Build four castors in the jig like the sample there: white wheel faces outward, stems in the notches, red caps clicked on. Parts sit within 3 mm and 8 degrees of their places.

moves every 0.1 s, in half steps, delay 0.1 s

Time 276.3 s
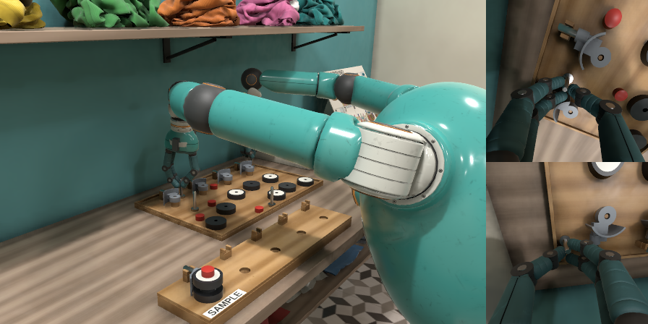C517 R507597604498599489437490423000t500491645i512509647m488504645e581544594 L459597534493599509595509470000t500509646i512489647m488494646e485535458

R500496500 L500496500t500491496i500508497m500504498
R500482500 L500476500i500509496
R501462496i500491496 L501452498500498500500
R506448476 L508436486498490499500
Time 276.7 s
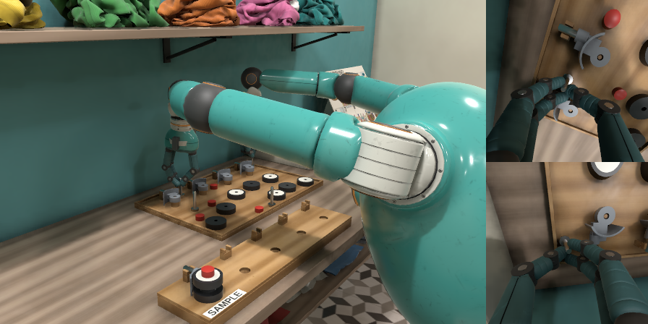C517 R507596604498599489437490423000t500492644i512509647m488503644e580544593 L459595534493599509595509470000t500506645i512489647m488496645e485534458

R508444453500500497500 L516432472497482500500
R511456430498500496500 L525448454496474499500t500496498i500507497m500500501
R512476416e513484503 L532474439494468498500t500498499i500506498m500498501
R514488410495500496500 L535488431494464498500
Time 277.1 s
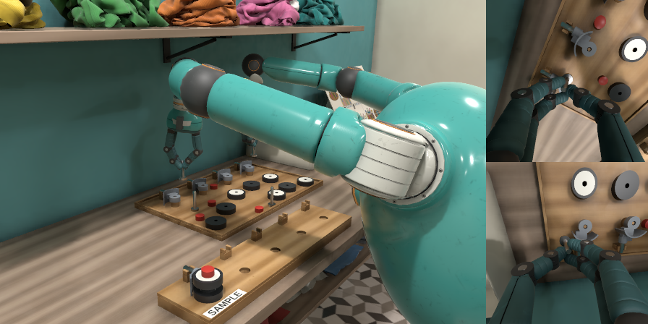C517 R509585594500599488437491423000t500492644i512509647m488503644e582540594 L463582529493600506598508482000t500506645i512489647m488495645e484525452

R515494408 L537494433497464498500t500497499m500499500
R515498408496500495500 L537500433495464496500t500496499m500501500
R514496410496500495500 L537500433494464498500t500495498i500507497m500502499e493474447
R513496409495500496500e488498496 L538500431494464498500
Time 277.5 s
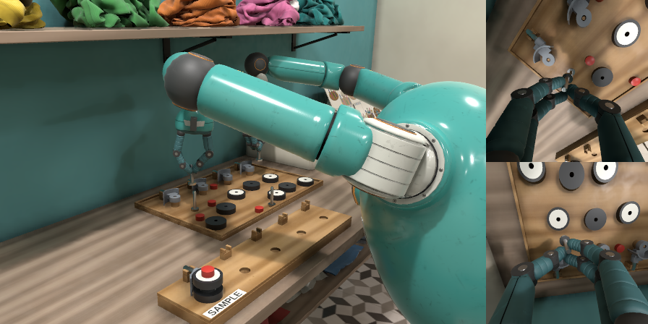C517 R512584574502599487436491423000t500492644i512509647m488503644e583538594 L471581514493600501599507509000t500507645i512489647m488494645e479520438

R515496408495500496500e486496495 L539500434494464498500t500494497i500508497m500502499
R514496410495500496500e479494491 L539498434494464498500t500493497i500509497m500502499
R514498410495500496500 L537500433494464498500t500494498i500508497
R514500410496500495500 L535502431495464496500t500495498m500501500
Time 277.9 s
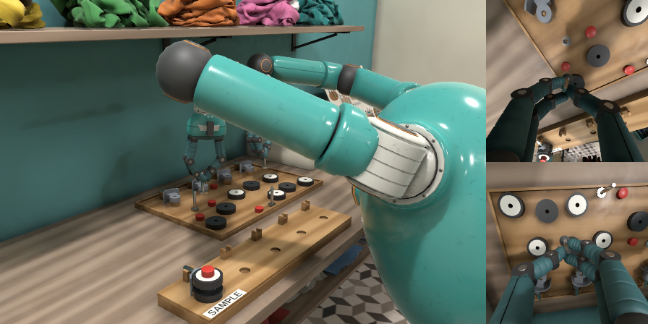C517 R515583554505599484436491424000t500492644i512509647m488503644e579538593 L479580499494600495593507535000t500506645i512490647m488495645e479514427

R514498407 L537502433495464496500t500498499i500506498m500499501
R514500407497500498500 L537502433494464498500
R514502410495500496500 L537502433494464498500
R516500411495500496500 L537504433494464498500
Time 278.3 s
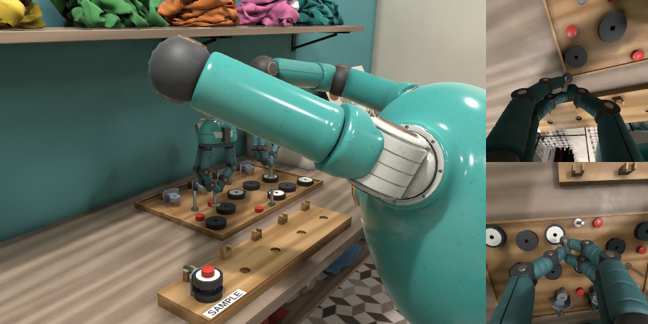C517 R518583534507598482436491424000t500492644i512509647m488503644e571538589 L487581483498600491581507559000t500507646i512490647m488495645e478512415

R515500413496500495500 L535508436494466498500i500505498
R511500430e462496473 L528518451496474499500e505496464
R507500452498500499500e475492480 L519526469498484499500
R504500478 L511516486
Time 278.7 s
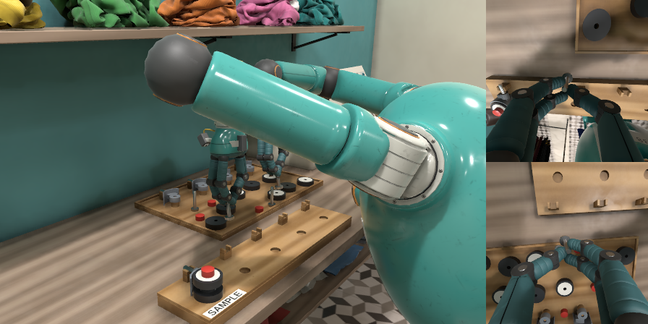C517 R521583515510598480435491424000t500492644i512509647m488503644e562538583 L494584470501599488564509576000t500507646i512490647m488495646e479512405

R502502494498500499500 L502506494
hold
L499500502
B499500500
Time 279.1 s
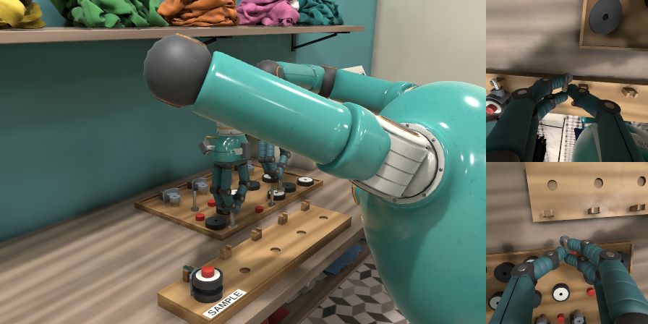C517 R521583512511597479435491424000t500492644i512509647m488503644e560538582 L496586468502599488562508578000t500507646i512490647m488495646e479512403

B490500500
Rt500505498i500490496 B475499500
B460498501
B453498501
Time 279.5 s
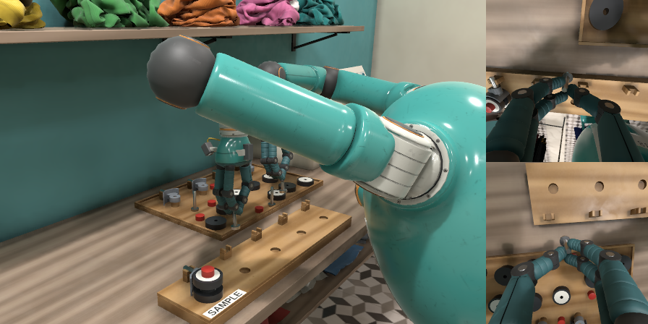C517 R524584511511597479435491424000t500492645i512509647m488503644e565538580 L499586466503599487562508578000t500507646i512490647m488495646e484512402

B455498501
B465499501
B481500500
hold
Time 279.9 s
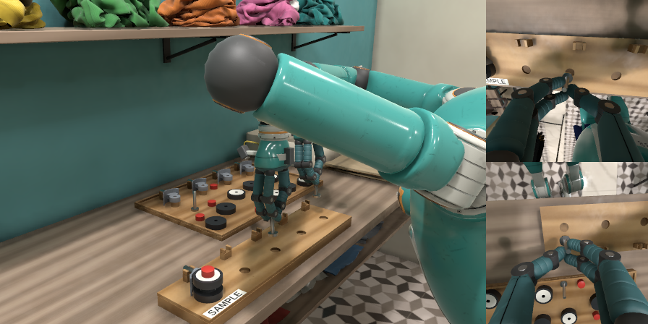C517 R543583501510597480436491424000t500492645i512508647m488503644e581538571 L517585457502599488562508578000t500507646i512490647m488495646e501512393

hold
hold
hold
hold
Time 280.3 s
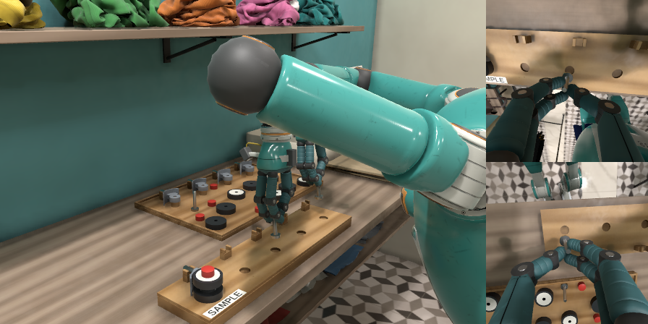C517 R543583502511597479435491424000t500492645i512508647m488503644e582538571 L517586457502599487562508578000t500507646i512490647m488495646e502512392

hold
hold
hold
hold
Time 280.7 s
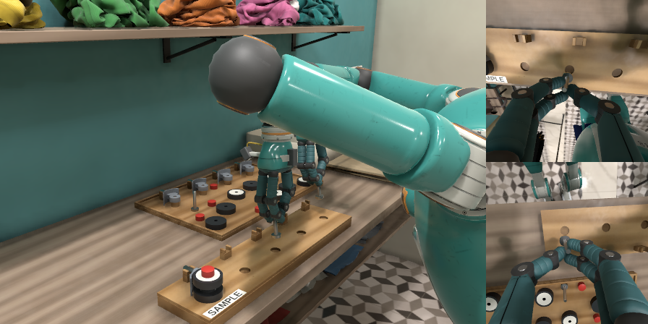C517 R543583501511597479436491424000t500492645i512508647m488503644e582538571 L517586457502599488562508578000t500507646i512490647m488495646e502512392

hold
hold
hold
R513530487497500500500 L499518502500500497500
R523558477494500501500 L500534503498498496500
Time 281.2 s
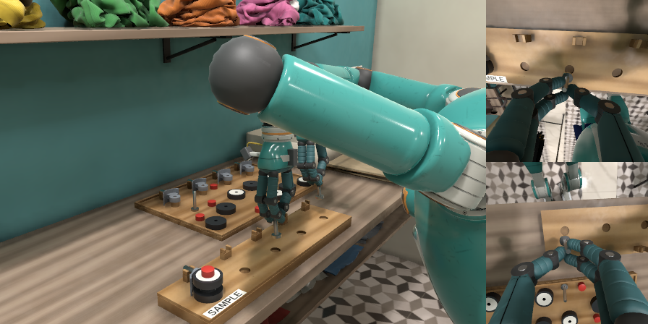C517 R543584501510597479435491424000t500492645i512508647m488503644e582538571 L518586457502599488562508578000t500507646i512490647m488495646e502512392

R517550485494500501500 L500532503
R505526496 L499520502
R499512502 L499512502
R496508502 L499508502501500498500
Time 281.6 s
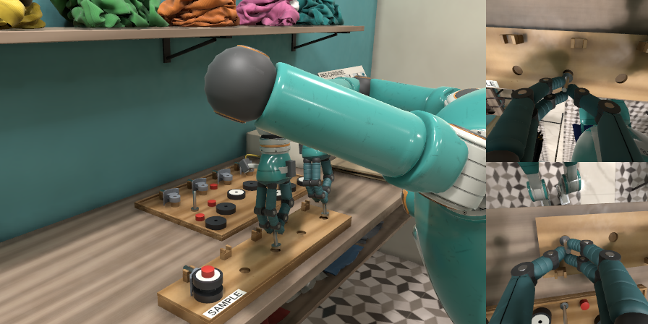C517 R546593498510597477436488424000t500492645i512508647m488503644e583544572 L517592457504599487562508578000t500507646i512490647m488495646e500515394

R496506502 L496506502
R496504502502500501500 L496506502502500501500
R500504500504500505500 L500506500504500505500
R505504496507500511500 L505504496507500511500
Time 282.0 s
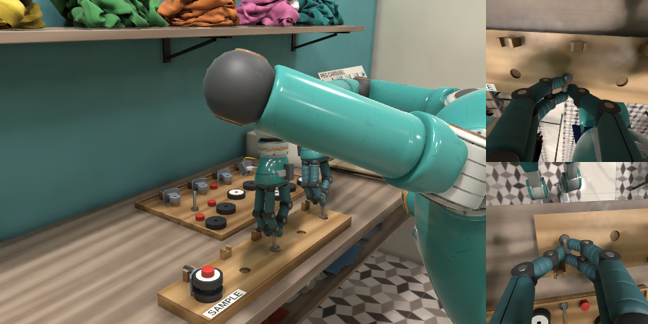C517 R545594499509597477436488424000t500492645i512508647m488503644e583545572 L517594458504599488562507579000t500507646i512490647m488495646e500516394

R509502495512500514500 L508504493512500514500
R509502495512500514500 L509504495512500514500
R505502496508500509500 L506502495507500508500
L503502500502500504500
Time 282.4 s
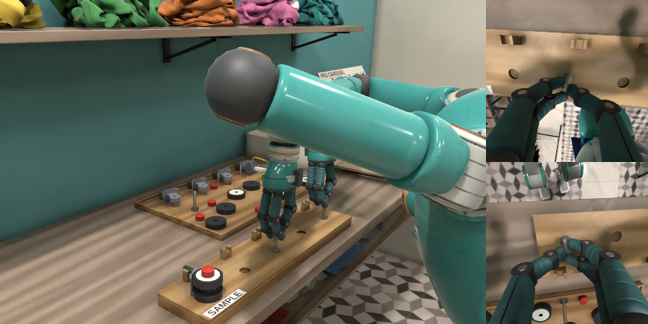C517 R547595498500599485437488423000t500492645i512508647m488503644e582543572 L518595457495600495561507579000t500507646i512490647m488495646e500515391

R500500500 L500500500
hold
hold
hold
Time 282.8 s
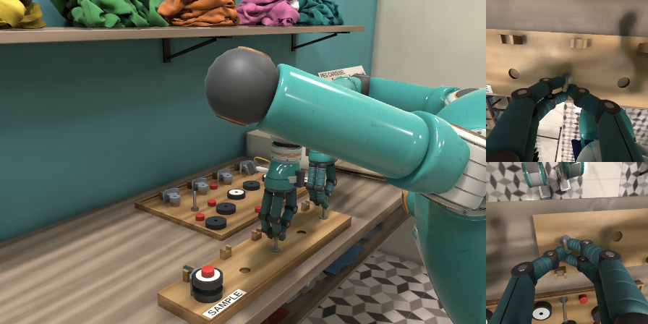C517 R547595498500599486437489423000t500492645i512508647m488503644e582543571 L518595457493600495561508579000t500507646i512490647m488495646e501515391

Rt500503499i500495498 Lt500499500i500503499
R500498500t500500501i500499500m500499500 Lt500499500i500501500
Rt500498500i500502500m500502500 L500498500t500501500i500498500m500498500
R500496500t500497499i500503499m500504500 L499494502t500503500i500497500m500497500
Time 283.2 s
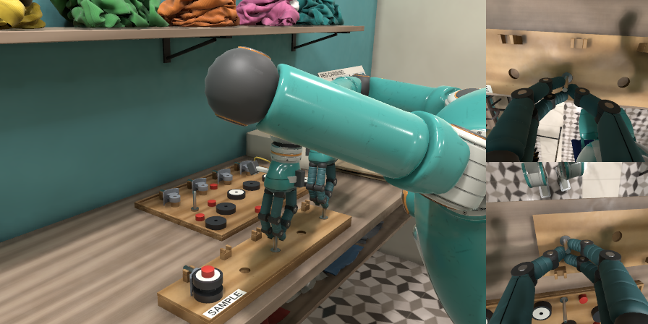C517 R547595498500599486437489423000t500490646i512509647m488502644e582543571 L518595457493600495561508579000t500508646i512489647m488495646e501515391

R500490500t500496499i500504499m500505500 L498478503t500504499i500496499m500495500
R499484502t500492500i500508500m500510501 L491466511t500509499i500493499m500491500e507480501
R492472507t500494500i500506500m500510501 L469466537t500508500i500495500m500491501e504482521
R483464515t500496501m500509502 L447472562t500506500i500497500e497492546
